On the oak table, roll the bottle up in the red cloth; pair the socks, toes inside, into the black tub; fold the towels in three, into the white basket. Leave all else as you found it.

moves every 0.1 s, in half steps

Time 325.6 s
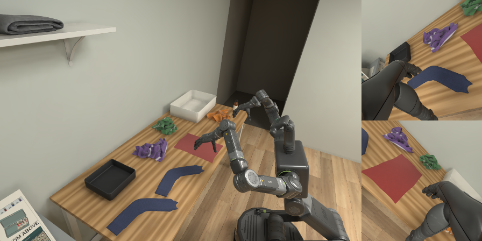C530 R626692602500600500405500531096t515488623i521606624m504606625r487607622l472604602e697688639 L550699510500600500595500469096t515512623i521394624m504394625r487393622l472396602e590686434

R502498498 L502498498
R502492498 L502492498
R504482496e490496502 L504480498e496500508
R506468496500500502500e486486502 L506466496502500502500e498494510
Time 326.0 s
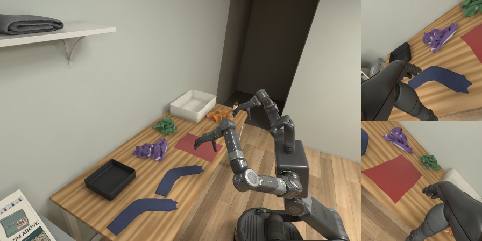C530 R627690602500600500405500531096t515488623i521606624m504606625r487607622l472604602e697688639 L550696511500600500595500469096t515512623i521394624m504394625r487393622l472396602e590686435

R508456496e488474500 L508454496e502482512
R508446496502500502500e490464498 L506446496500500502500e506472514
R504438498e488456494 L504438498e508464520
R500440498e490454494 L502440498e508462518
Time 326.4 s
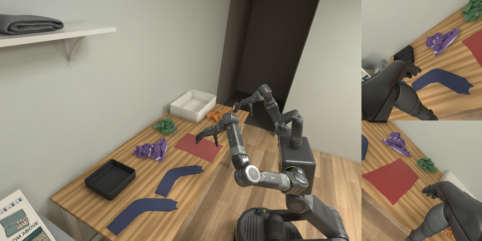C530 R628680601499600501405499531096t515488623i521606624m504606625r487607622l472604602e695681638 L551685510499600500595501469096t515512623i521394624m504394625r487393622l472396602e591681437

R500444498e496454494 L500444498e510460514
R502452498e502458496 L500454498e510462510
R502452498e502456494 L500454498e512462508
R500456498e502460496 L502456498e510464508
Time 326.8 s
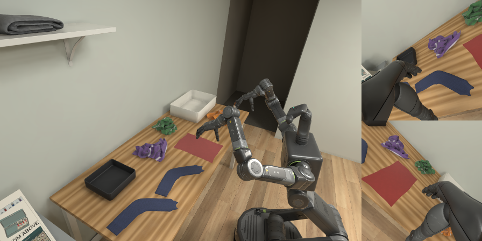C530 R628670602499600501405499531096t515488623i521606624m504606625r487607622l472604602e694673637 L551676510499600500595501469096t515512623i521394624m504394625r487393622l472396602e593673440

R500452498e500456494 L502450498e510460510
R500452498e502456494 L500454498e510462508
R500454498e500460494 L500458498e510464508
R500462498e500466496 L500464498e508470508
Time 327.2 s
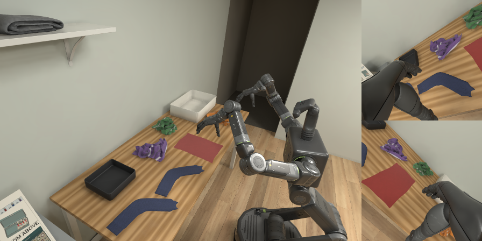C530 R627662602499600501405499531096t515488623i521606624m504606625r487607622l472604602e695664636 L551668510499600500595501469096t515512623i521394624m504394625r487393622l472396602e595666441

R500460498e500464496 L500460498e508468508
R500458498e500460496 L500458498e508464510
R500454498500500500500e500458496 L500454498e508462510
R500450498e496456494 L500450498e508460512
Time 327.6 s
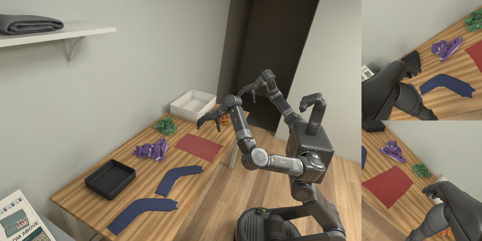C530 R627654602499600500405499531096t515488623i521606624m504606625r487607622l472604602e695657635 L550660510499600500595501469096t515512623i521394624m504394625r487393622l472396602e597659443

R500452498e496458494 L500454498e506464512
R498456498e494462496 L500460498500500498500e506468514
R498462498e498464496 L500464498e504472512
R500468498500500498500e498470498 L500470500e502478512
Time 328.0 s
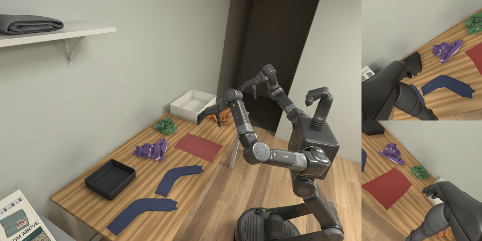C530 R626646602499600500405499531096t515488623i521606624m504606625r487607622l472604602e694650634 L550652510500600500595500469096t515512623i521394624m504394625r487393622l472396602e598653445

R502480498e496484500 L500482498e500492512
R500490498e494496500 L500490498e498502510
Re496502500
hold
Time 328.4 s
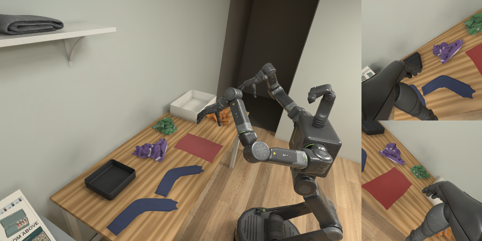C530 R626645602500600500405500531096t515488623i521606624m504606625r487607622l472604602e693648634 L549652511500600500595500469096t515512623i521394624m504394625r487393622l472396602e598652447

hold
hold
R504496496
B500497499
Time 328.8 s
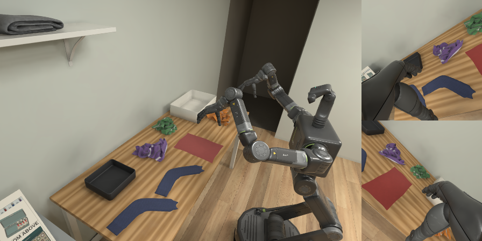C530 R626645602500600500405500531096t515488623i521606624m504606625r487607622l472604602e693648634 L550651511500600500595500469096t515512623i521394624m504394625r487393622l472396602e598652447

B501489497
B501480494
B501471491
B501462489
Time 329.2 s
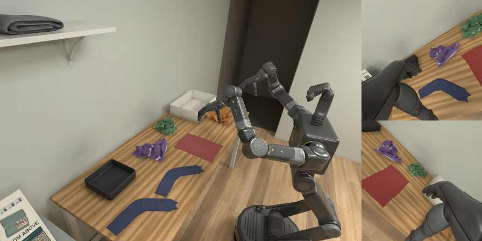C530 R630645611500600501406500533096t515488623i521606624m504606625r487607622l472604602e697648641 L552651521500600500594500467096t515512623i521394624m504394625r487393622l472396602e599652455

B502454487
B502448485
B502444483
B502441482
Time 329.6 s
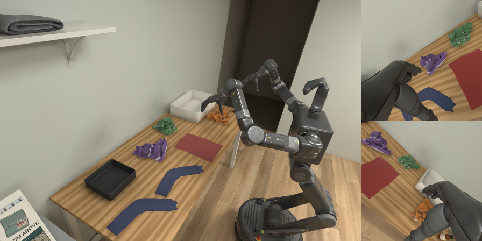C530 R642645636500600500407500537096t515488623i521606624m504606625r487607622l472604602e709648662 L560651550500600500593500463096t515512623i521394624m504394625r487393622l472396602e603652480

B502438481
B502437481
B502438482
B503440482
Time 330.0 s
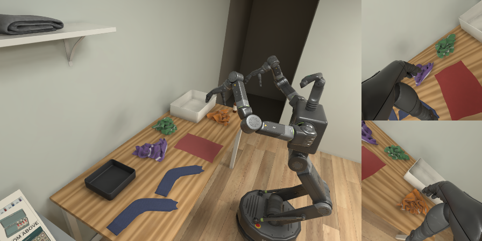C530 R658645665500600500409500542096t515488623i521606624m504606625r487607622l472604602e726648686 L570651584500600500591500458096t515512623i521394624m504394625r487393622l472396602e609652510

B503442483
B502447484
B502452486
B502460488
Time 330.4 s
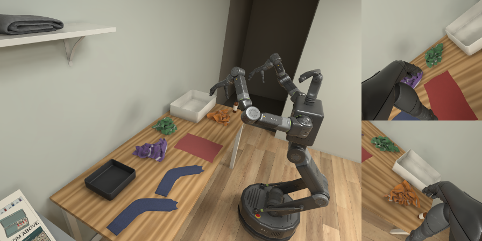C530 R671645688500600500411500546096t515488623i521606624m504606625r487607622l472604602e740648707 L580651611500600500589500454096t515512623i521394624m504394625r487393622l472396602e616652537

B501467490
B501475492
B501484495
hold
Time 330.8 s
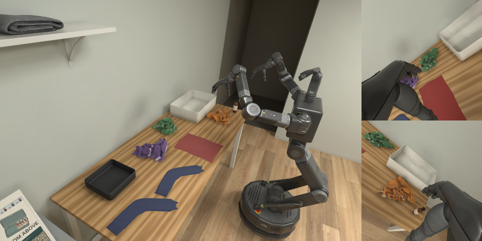C530 R677645698500600500412500548096t515488623i521606624m504606625r487607622l472604602e748647716 L585651622500600500588500452096t515512623i521394624m504394625r487393622l472396602e620652549

hold
hold
hold
hold
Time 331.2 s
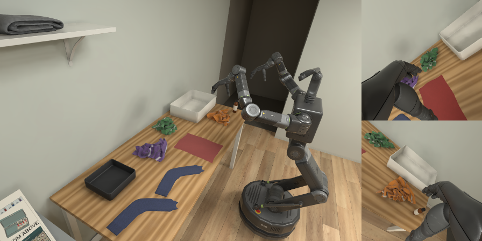C530 R676645696500600501412500548096t515488623i521606624m504606625r487607622l472604602e748647716 L584651620500600500588500452096t515512623i521394624m504394625r487393622l472396602e620652549

hold
hold
hold
hold
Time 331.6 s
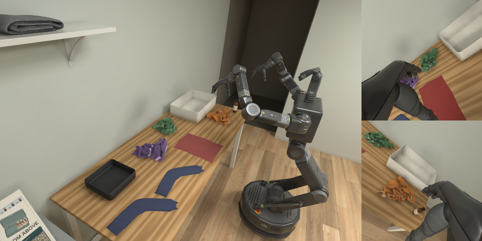C530 R677645697500600500412500548096t515488623i521606624m504606625r487607622l472604602e749648717 L585651621500600500588500452096t515512623i521394624m504394625r487393622l472396602e620652550

hold
hold
R500498496498500502500
R496500492494502504500
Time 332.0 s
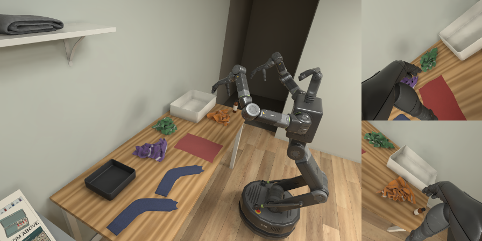C530 R677645697500600499412500548096t515488623i521606624m504606625r487607622l472604602e749648717 L585651621500600500588500452096t515512623i521394624m504394625r487393622l472396602e620652550

R490502486490502504500
R484502478484504506500
R477502473478506508500
R475502469474508511500
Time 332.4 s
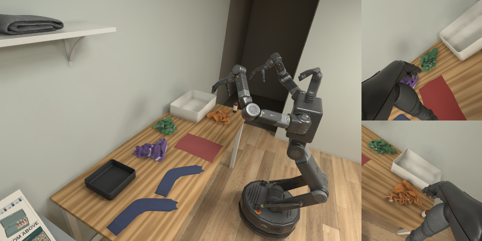C530 R673646693495599488414502551096t515488623i521606624m504606625r487607622l472604602e747649717 L585651621500600500588500452096t515512623i521394624m504394625r487393622l472396602e620652550

R471502465468508513500
R469502459462510513500
R467500455456512513500
R465498451450514513500e482528502
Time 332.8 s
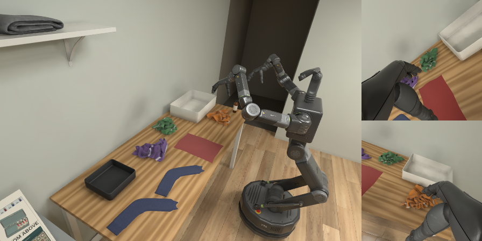C530 R666646684485592464417508555096t515488623i521606624m504606625r487607622l472604602e746652717 L585651621500600500588500452096t515512623i521394624m504394625r487393622l472396602e620652550

R463496447442514511500
R463492445436516509500
R463486445430518508500
R465480445424522504500e484536500
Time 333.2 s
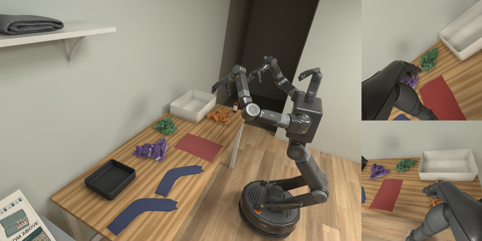C530 R658644673474568431422528557096t515488623i521606624m504606625r487607622l472604602e743657717 L584651621500600500588500452096t515512623i521394624m504394625r487393622l472396602e620652550

R467476447418522500500e484544500
R469470453412522494500e482544498
R471464459406522490500e486548498
R473460469400520484500e486550496
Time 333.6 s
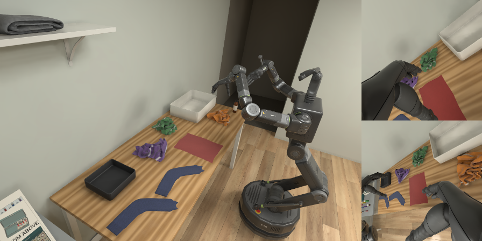C530 R652636664464520409432561541096t515488623i521606624m504606625r487607622l472604602e739666717 L585651621500600500588500452096t515512623i521394624m504394625r487393622l472396602e620652550

R476458481395520478500e492552496
R476456493391518472500e492554494
R478458506387516469500e494556492
R478460520381512465500e496560490
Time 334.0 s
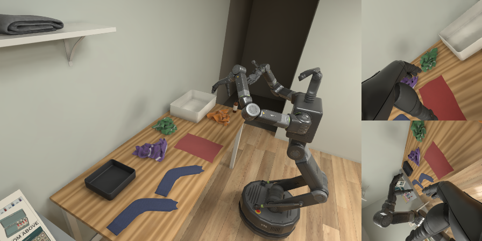C530 R646626664452463421448585492096t515488623i521606624m504606625r487607622l472604602e737676716 L585651621500600500588500452096t515512623i521394624m504394625r487393622l472396602e620652550

R481466534379508461500e500562488
R479476544377502457500e500564486
R477494551375498455500e502572482
R475514557371494455500e505580476
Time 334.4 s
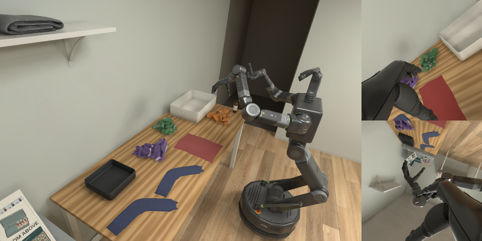C530 R642621673437433461467568435096t515488623i521606624m504606625r487607622l472604602e738688714 L585651621500600500588500452096t515512623i521394624m504394625r487393622l472396602e620652550

R475532563369492457500e511584472
R480546572369490459500e519584468
R486558578369486463500e523584463
R494570584367486467500e529582459
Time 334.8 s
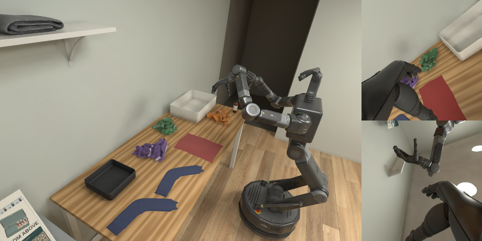C530 R637630689419443514484498401096t515488623i521606624m504606625r487607622l472604602e741703708 L585651621500600500588500452096t515512623i521394624m504394625r487393622l472396602e620652550

R500580586367484473500e533578455
R508590588367486477500e539574453
R514600590368486485500
R524606585372490491500
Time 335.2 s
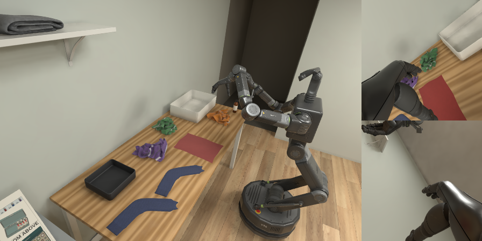C530 R638651710409488540487418445096t515488623i521606624m504606625r487607622l472604602e748718699 L585651621500600500588500452096t515512623i521394624m504394625r487393622l472396602e620652550

R532614583376494497500
R540616579382498503500e553550451
R550620575386502509500e553544449
R558618571392508512500e555536451
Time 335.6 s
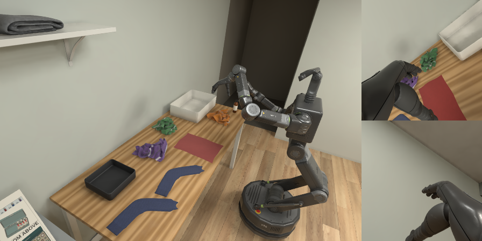C530 R646676725408517537490402519096t515488623i521606624m504606625r487607622l472604602e759728690 L585651621500600500588500452096t515512623i521394624m504394625r487393622l472396602e620652550

R563618565398512514500e553532451
R569616556404516518500e553526453
R573612550412520520500e553522455
R577604542422524520500e549516457
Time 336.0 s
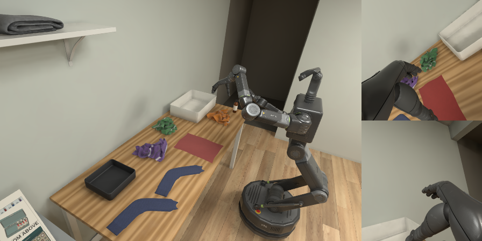C530 R660699736409527532506432573096t515488623i521606624m504606625r487607622l472604602e769733680 L585651621500600500588500452096t515512623i521394624m504394625r487393622l472396602e620652550

R579600536428526520500e547512459
R579592528436526519500e545510461
R577584524444528519500e541506465
R574576518452526517500e537504469
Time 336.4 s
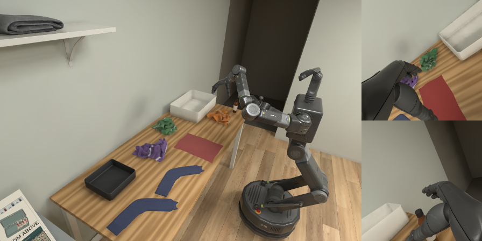C530 R675717742412529537527469591096t515488623i521606624m504606625r487607622l472604602e778735672 L585651621500600500588500452096t515512623i521394624m504394625r487393622l472396602e620652550

R568564514460526515500e533502471
R562556511466524513500e527502475
R554546507472522511500e524500479
R546538503476518509500e520498484
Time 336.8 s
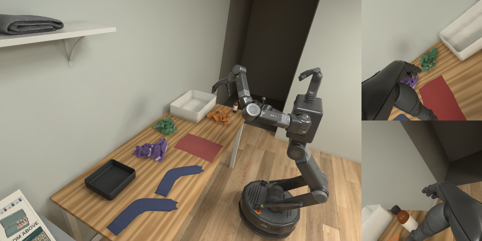C530 R687728745415530543543492590096t515488623i521606624m504606625r487607622l472604602e784735667 L585651621500600500588500452096t515512623i521394624m504394625r487393622l472396602e620652550

R536528501482514506500e516498488
R526518501488510504500e512498492
R514510500494506502500e506500496
hold
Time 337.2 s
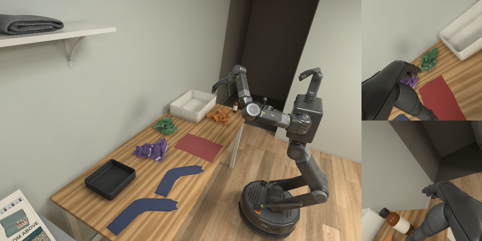C530 R692731745417531546548500587096t515488623i521606624m504606625r487607622l472604602e786735665 L585651621500600500588500452096t515512623i521394624m504394625r487393622l472396602e620652550

hold
R500498498500500500500
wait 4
R500496496
hold
hold
hold
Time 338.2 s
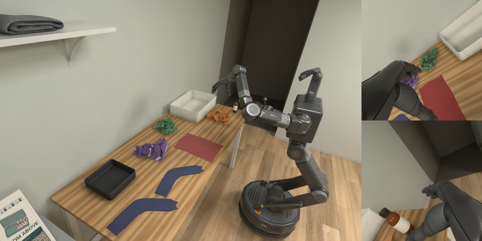C530 R691731745417531546549500587096t515488623i521606624m504606625r487607622l472604602e786735665 L585651621500600500588500452096t515512623i521394624m504394625r487393622l472396602e620652550

R486504504r500498500l500499501
R470512513t500505502i500497501m500498500r500495500l500497502
R454518519t500502501i500498501r500498500l500499501
R447522523t500505501i500496501m500495500r500495500l500498501e448512515
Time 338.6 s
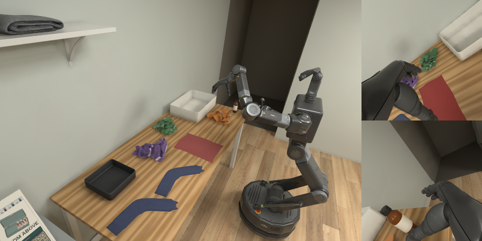C530 R686734748417531546548500587096t515491624i521604625m504605625r488603622l472602604e781737666 L585651621500600500588500452096t515512623i521394624m504394625r487393622l472396602e620652550

R443524523t500504500i500495500m500495500l500497502e442510517
R441524525t500505500i500497500m500495500r500495500l500496502e440510517
R445522525i500501499m500495500r500497500e440508513
R447520523t500503500m500495500r500497500l500498501e442506513
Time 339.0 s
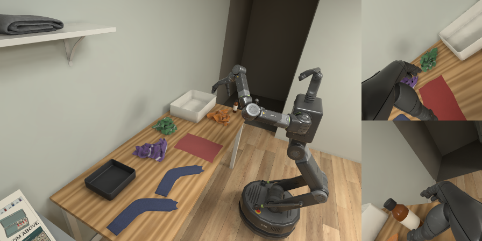C530 R674739753417531546549500587086t515496624i521595627m504598625r488598622l472598606e770739670 L585651621500600500588500452096t515512623i521394624m504394625r487393622l472396602e620652550

R453516523i500504498e448502511
R456516521t500503500i500501498m500497500r500497500l500498501e452502511
R460514521t500507501i500506499m500499500e454500511
R460514521t500503500i500506498m500498500e454498511
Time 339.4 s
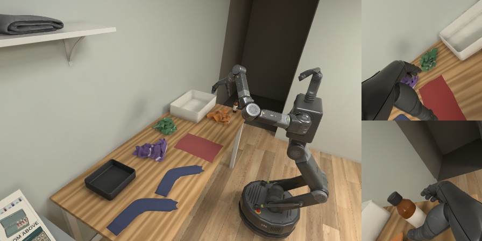C530 R666743758417531546548500588081t515501625i521599626m504595625r488595622l472596607e760739672 L584651621500600500588500452096t515512623i521394624m504394625r487393622l472396602e620652550

R462510519i500500499m500498500r500498500l500499501e458496509
R468508517t499500500m500497500r500497500l500498501e462496509
R476506511i500495500
R484504506t500501500i500496500r500499500
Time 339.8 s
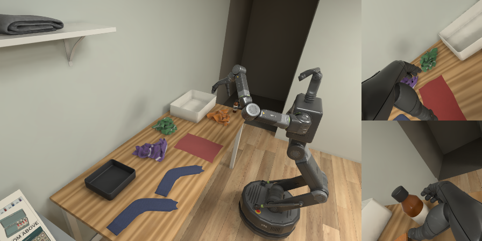C530 R660745761417531546548500587078t515502625i521596625m504592625r488592622l472594607e752738673 L584651621500600500588500452096t515512623i521394624m504394625r487393622l472396602e620652550

R492498502i501500500
Rt500506500i500498500m500498500
Rt500499500m500499500
Rt500502500i500496500m500497500r500497500l501497501
Ri500496500
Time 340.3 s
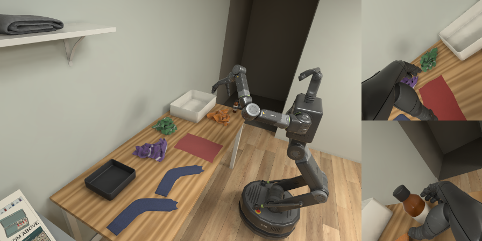C530 R659745761417531546548500587073t515504625i521592625m504590625r488591622l472592608e751738674 L585651621500600500588500452096t515512623i521394624m504394625r487393622l472396602e620652550

Ri500495500
Rt500505500i500498500m500498500l500499500
Rt500501500i500499500m500498500r500498500l500497501
Rm500499500r500496500
Rt500508500i500495500m500497500
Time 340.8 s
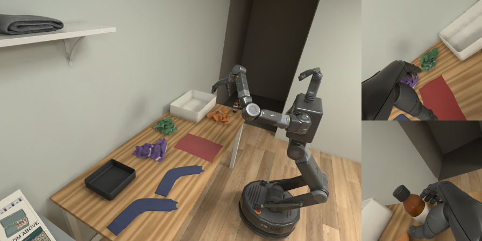C530 R659745761417531546549500587067t515507625i521589625m504588625r488587622l473589609e751738674 L585651621500600500588500452096t515512623i521394624m504394625r487393622l472396602e620652550

Rt500501500i500498500m500498500r500498500
Rt500503500
Rt500498500i500499500
Rt500502500i500495500m500496500r500496500l500497500
Rt500504500i500497500m500498500l500496500
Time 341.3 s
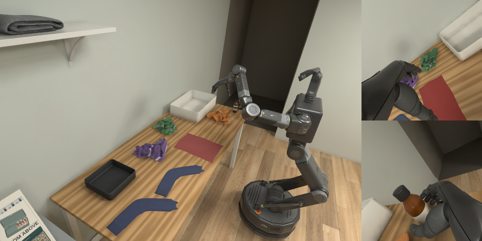C530 R659745761417531546549500587061t515510625i521585625m504585625r488585622l473587610e751738674 L585651621500600500588500452096t515512623i521394624m504394625r487393622l472396602e620652550

Rt500501500m500498500r500498500l500500499
Rt500503500i500498500m500499500r500499500l500499500
Rt500508499i500494499m500497499r500495500l500495500
Rt500504500i500495500m500495500l500495500
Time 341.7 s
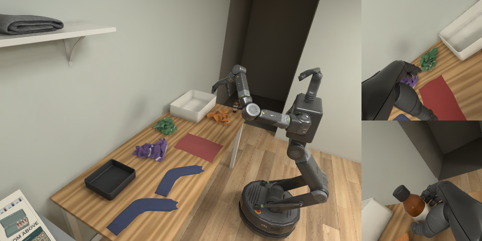C530 R659745761417531546549500587050t515516624i521579625m504582625r488580622l473582610e751738674 L585651621500600500588500452096t515512623i521394624m504394625r487393622l472396602e620652550

Rt500504500i500495500m500495500r500495500l500496500
Rt500503500i500496500m500496500r500495500l500496500
Ri500495500m500495500r500495500l500496500
Rt500504500i500495500m500495500r500495500l500496500
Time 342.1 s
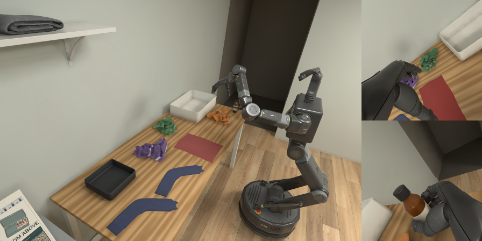C530 R659745761417531546548500587041t515519624i521574625m504576625r488574622l473577609e751738674 L585651621500600500588500452096t515512623i521394624m504394625r487393622l472396602e620652550

Rt500498500i500496500r500495500l500496500
Ri500496500m500495500r500495500l500496500
Ri500496500m500495500r499500500l500496500
Ri500496500r500501500l500496500
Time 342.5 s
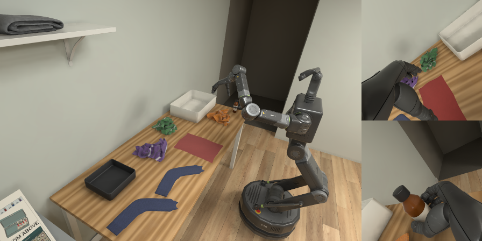C530 R659745761417531546549500587038t515516624i521569625m504570625r487571622l473572609e751738674 L585651621500600500588500452096t515512623i521394624m504394625r487393622l472396602e620652550

Ri500496500m500495500l500496500
Ri500496500m499500500l500495500
Ri500495500m500501500l500495500
Rt500504500i500499500m500499500r500499500l500495500
